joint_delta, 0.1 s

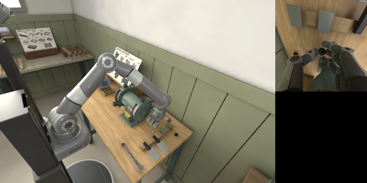R joints -9 46 -46 97 35 72 91, 621 -175 77, 13 23 -97, -98 -12 -16, 19, tips 0 -19 175, 30 10 176, 0 24 179, -30 11 176. Torso joints 760. Base. Camera 34 -645 882, 52 62 -58, 79 -61 5

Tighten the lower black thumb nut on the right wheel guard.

R550478543503507514392485t500507497i500500500m500489497r500500500 B500500500
